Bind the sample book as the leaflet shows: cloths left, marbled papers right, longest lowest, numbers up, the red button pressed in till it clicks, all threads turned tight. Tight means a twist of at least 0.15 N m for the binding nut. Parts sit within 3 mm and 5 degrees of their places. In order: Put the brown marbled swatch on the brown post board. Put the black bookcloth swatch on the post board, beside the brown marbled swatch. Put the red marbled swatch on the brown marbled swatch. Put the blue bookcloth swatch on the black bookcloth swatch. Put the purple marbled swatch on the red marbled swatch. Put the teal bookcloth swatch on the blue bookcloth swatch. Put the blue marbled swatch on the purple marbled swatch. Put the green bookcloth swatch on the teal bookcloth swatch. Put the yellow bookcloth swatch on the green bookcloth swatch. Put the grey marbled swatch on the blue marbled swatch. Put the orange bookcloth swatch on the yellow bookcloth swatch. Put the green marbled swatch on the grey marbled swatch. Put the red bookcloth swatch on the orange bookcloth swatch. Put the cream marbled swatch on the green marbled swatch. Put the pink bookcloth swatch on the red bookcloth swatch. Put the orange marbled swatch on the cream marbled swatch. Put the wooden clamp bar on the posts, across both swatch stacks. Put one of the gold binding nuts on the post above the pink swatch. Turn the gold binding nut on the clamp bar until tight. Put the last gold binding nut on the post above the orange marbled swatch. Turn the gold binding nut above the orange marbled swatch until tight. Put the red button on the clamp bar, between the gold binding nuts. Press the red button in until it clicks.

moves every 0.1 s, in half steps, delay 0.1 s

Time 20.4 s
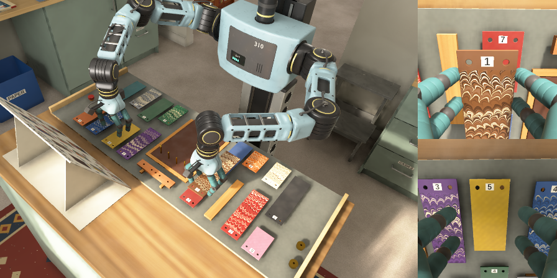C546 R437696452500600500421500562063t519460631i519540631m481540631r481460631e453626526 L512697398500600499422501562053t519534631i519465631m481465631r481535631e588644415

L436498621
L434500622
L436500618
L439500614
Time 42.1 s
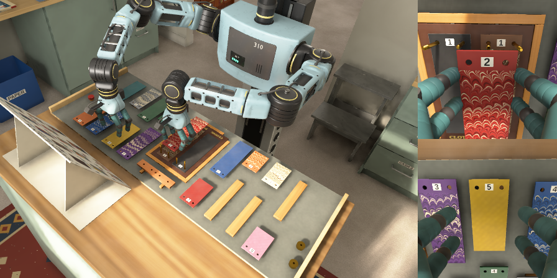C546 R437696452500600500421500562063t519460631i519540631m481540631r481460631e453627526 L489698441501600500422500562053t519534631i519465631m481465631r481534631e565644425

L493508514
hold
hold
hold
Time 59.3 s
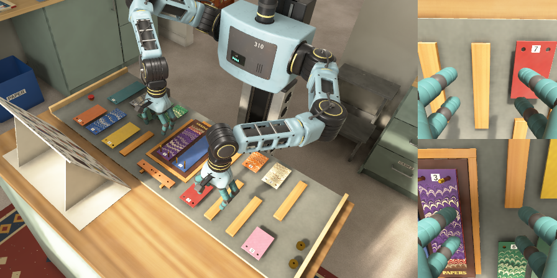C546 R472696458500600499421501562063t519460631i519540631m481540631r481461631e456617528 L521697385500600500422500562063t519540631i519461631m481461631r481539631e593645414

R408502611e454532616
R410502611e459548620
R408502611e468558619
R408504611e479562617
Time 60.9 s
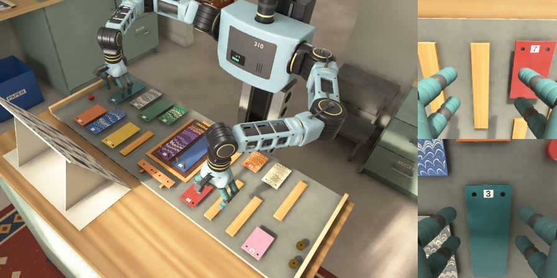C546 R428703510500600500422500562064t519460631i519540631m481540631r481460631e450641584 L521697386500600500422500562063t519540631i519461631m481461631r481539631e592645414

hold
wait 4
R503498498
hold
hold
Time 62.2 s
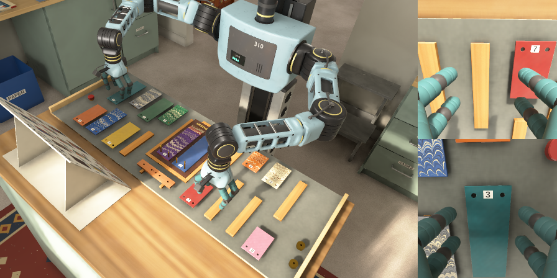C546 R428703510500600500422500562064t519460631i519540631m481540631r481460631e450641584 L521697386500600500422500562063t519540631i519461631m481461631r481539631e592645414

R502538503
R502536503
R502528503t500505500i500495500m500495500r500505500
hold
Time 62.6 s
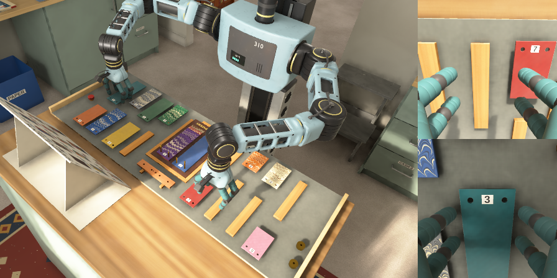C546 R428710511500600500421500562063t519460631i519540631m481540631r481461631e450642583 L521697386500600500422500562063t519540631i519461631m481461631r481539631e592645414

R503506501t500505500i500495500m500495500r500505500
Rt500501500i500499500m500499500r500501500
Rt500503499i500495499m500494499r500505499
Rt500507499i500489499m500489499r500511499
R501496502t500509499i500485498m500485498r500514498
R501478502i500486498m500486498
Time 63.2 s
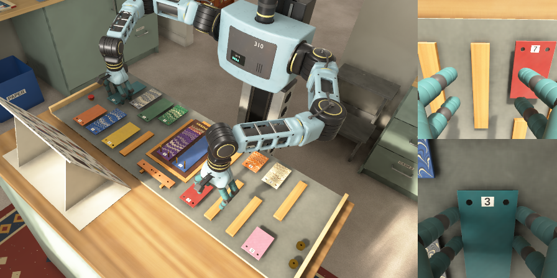C546 R428711511500600500421500562054t519466631i519535631m481535631r481465631e449642583 L521697386500600500422500562063t519540631i519461631m481461631r481539631e592645414

R503454498
R516428487
R531414470
R558430446
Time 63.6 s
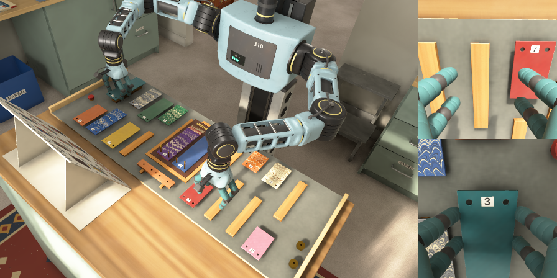C546 R429703510500600500421500562053t519466631i519535631m481535631r481466631e450641584 L521697386500600500422500562063t519540631i519461631m481461631r481539631e592645414

R577458423
R591484409
R597496403e482462404
R598498405e488460398
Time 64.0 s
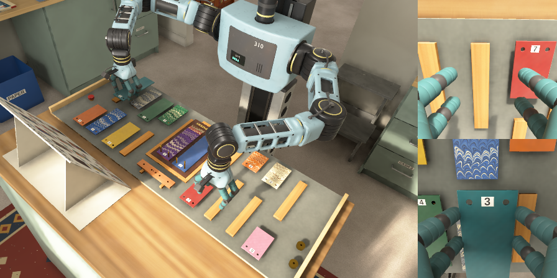C546 R440696497500600500421499562053t519466631i519535631m481535631r481466631e447636575 L521697386500600500422500562063t519540631i519461631m481461631r481539631e592645414

R598500405e495462393
R598500405e501468389
R598500405e508474385
R599500404e516480382
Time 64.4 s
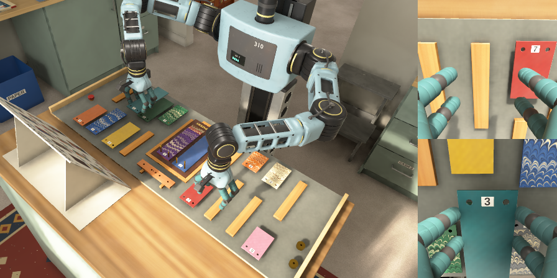C546 R456696481499600501421499562053t519466631i519535631m481535631r481466631e445630558 L521697386500600500422500562063t519540631i519461631m481461631r481539631e592645414

R599500404e525484381
R598500402e533488383
R597498403
R597498403
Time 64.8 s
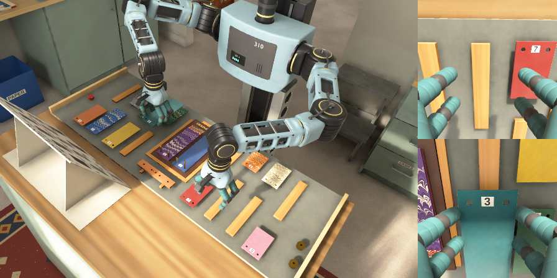C546 R472696464500600501421499562053t519466631i519535631m481535631r481466631e449626538 L521697385500600500422500562063t519540631i519461631m481461631r481539631e593645414

R598498405
R596500409
R589500413e566508407
R578502422e564508419
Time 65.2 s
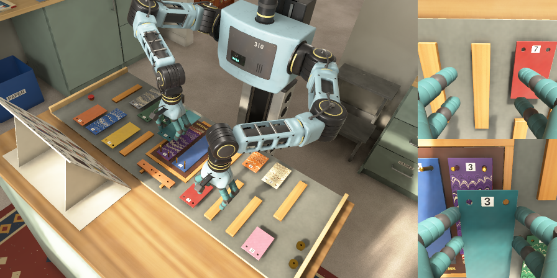C546 R487696448500600501421499562053t519466631i519535631m481535631r481466631e457627519 L521697385500600500422500562063t519540631i519461631m481461631r481539631e593645414

R568504432
R553510446
R542514458
R529514471
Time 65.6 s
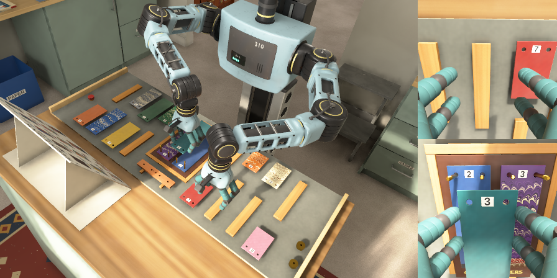C546 R498697436500600501421499562053t519466631i519535631m481535631r481466631e468628506 L521697385500600500422500562063t519540631i519461631m481461631r481539631e593645414

R520512482
R511506491
hold
hold
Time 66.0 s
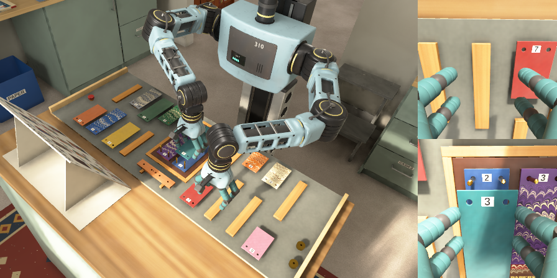C546 R502699433500600501421499562053t519466631i519535631m481535631r481466631e472630502 L521697385500600500422500562063t519540631i519461631m481461631r481539631e593645414

R499500503
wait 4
R498500504
hold
hold
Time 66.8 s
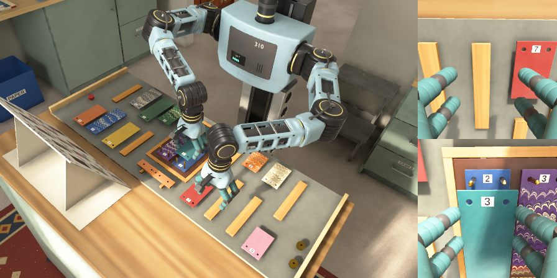C546 R502700433500600500421500562053t519466631i519535631m481535631r481466631e472631502 L521697385500600500422500562063t519540631i519461631m481461631r481539631e593645414

R498498504
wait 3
R494498494
R490500488
R487502484
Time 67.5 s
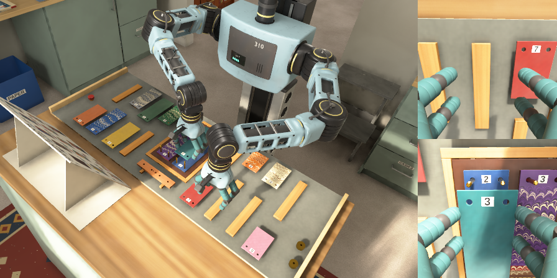C546 R501700433500600500421500562053t519466631i519535631m481535631r481466631e471631502 L521697385500600500422500562063t519540631i519461631m481461631r481539631e593645414

R491504489
R494506494
R497508499
R499510503
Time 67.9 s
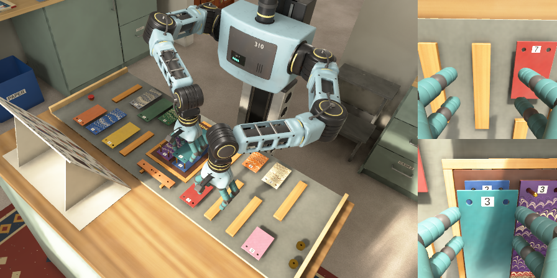C546 R499700430500600500421500562053t519466631i519535631m481535631r481466631e473632501 L521697385500600500422500562063t519540631i519461631m481461631r481539631e593645414

R499512503
R499510503
R499506503
hold
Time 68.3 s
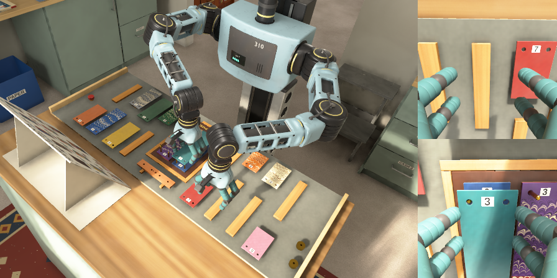C546 R499702430500600500421500562053t519466631i519535631m481535631r481466631e473633501 L521697385500600500422500562063t519540631i519461631m481461631r481539631e593645414

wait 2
R499500503
R499504503
R499512503
R499518503
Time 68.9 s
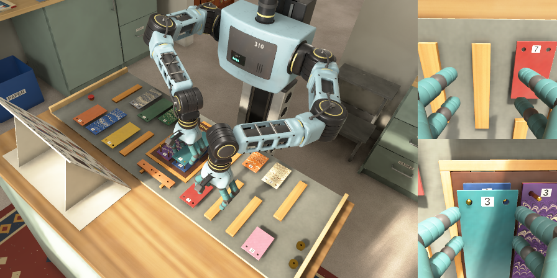C546 R499703430500600500421500562053t519466631i519535631m481535631r481466631e473633501 L521697385500600500422500562063t519540631i519461631m481461631r481539631e593645414

R499524503
R499524503t500506500i500490499m500490499r500510499
Rt500502500i500497500m500497500r500503500
Rt500499500i500501500m500501500r500499500
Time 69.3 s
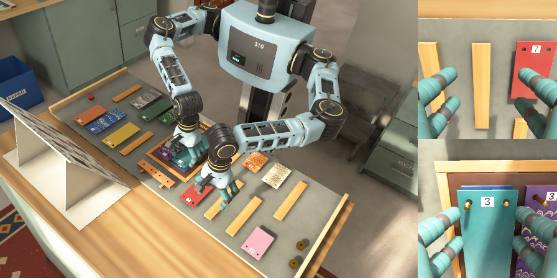C546 R499707430500600500421500562053t519466631i519535631m481535631r481466631e473635500 L521697385500600500422500562063t519540631i519461631m481461631r481539631e593645414

Rt500497500i500503500m500503500r500497500
R501492504t500499500i500501500m500501500r500499500
R499474503t500498500i500502500m500502500r500498500e502484503
R496452505t500497500i500503500m500503500r500497500e501476504
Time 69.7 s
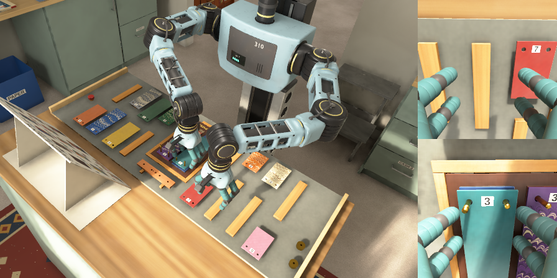C546 R499707430500600500421500562058t519463631i519537631m481537631r481463631e473636500 L521697385500600500422500562063t519540631i519461631m481461631r481539631e593645414

R472436516e484466520
R443434530e464468536
R411452544t500499500e446476552
R389476554e438488562
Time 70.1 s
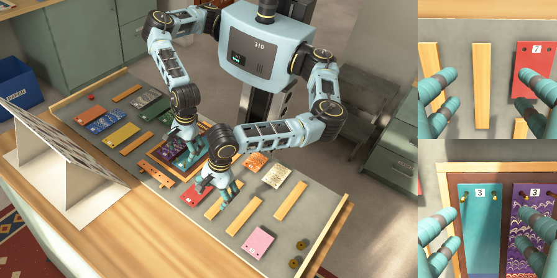C546 R496699432500600500421500562063t519461631i519540631m481540631r481461631e470631503 L521697385500600501422500562063t519540631i519461631m481461631r481539631e593645414

R375492558e437498568
R372500560e441502570
R372500560
R375500561
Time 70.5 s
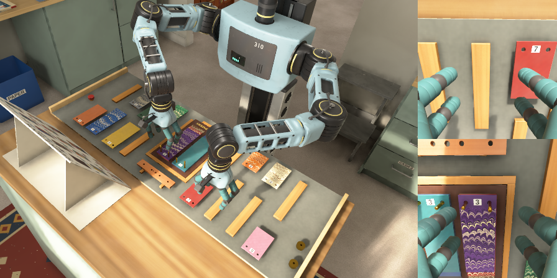C546 R476696441500600500421500562064t519460631i519540631m481540631r481461631e459629515 L521697385500600500422500562063t519540631i519461631m481461631r481539631e593645414

R375502561
R375502561
R373502562e471508555
R375502561
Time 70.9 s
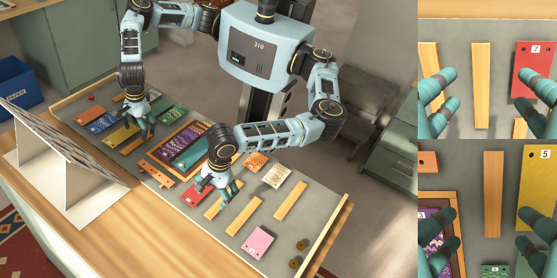C546 R455696451500600500421501562064t519460631i519540631m481540631r481461631e452630527 L521697385500600500422500562063t519540631i519461631m481461631r481539631e593645414

R380502557
R386502556501502502500
R399510550
R413518543
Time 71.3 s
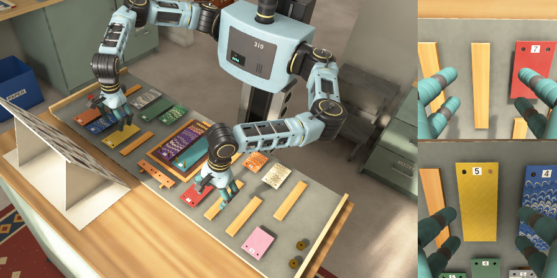C546 R435696460501600500421501562064t519460631i519540631m481540631r481461631e448632536 L521697385500600500422500562063t519540631i519461631m481461631r481539631e593645414

R431526533
R445526526e498510501
R463522520e499510498
R475514514e500508500
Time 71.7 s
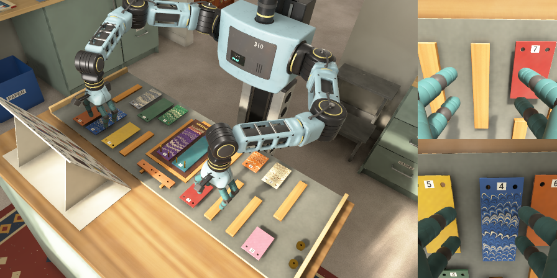C546 R421700467501600500422500562064t519460631i519540631m481540631r481461631e446635539 L521697385500600500422500562063t519540631i519461631m481461631r481539631e593645414

R487508509e501506497
hold
hold
hold
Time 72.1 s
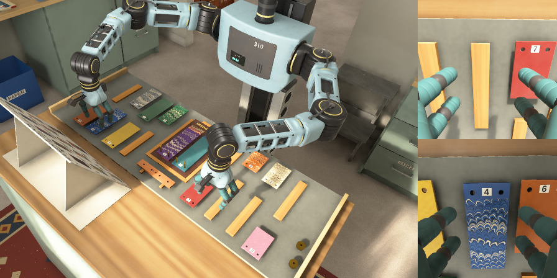C546 R418702468500600500422500562064t519460631i519540631m481540631r481461631e446636539 L521697385500600500422500562063t519540631i519461631m481461631r481539631e593645414

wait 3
R504498499
hold
hold
R504498502
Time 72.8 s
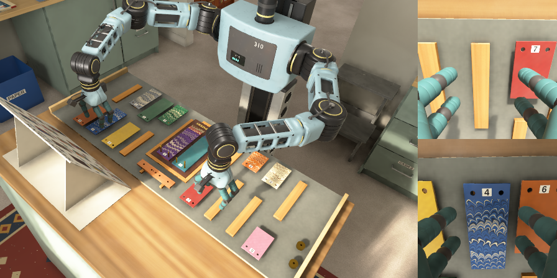C546 R418702468500600500422500562064t519460631i519540631m481540631r481461631e446636539 L521697385500600500422500562063t519540631i519461631m481461631r481539631e593645414

hold
hold
hold
R503510501
R500522500
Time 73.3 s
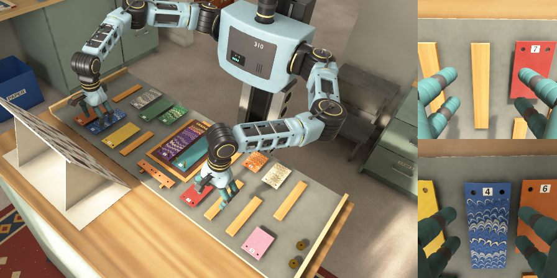C546 R418702468500600500422500562064t519460631i519540631m481540631r481461631e446636539 L521697385500600500422500562063t519540631i519461631m481461631r481539631e593645414

R500536500
R501540502
R503536501
R504528502
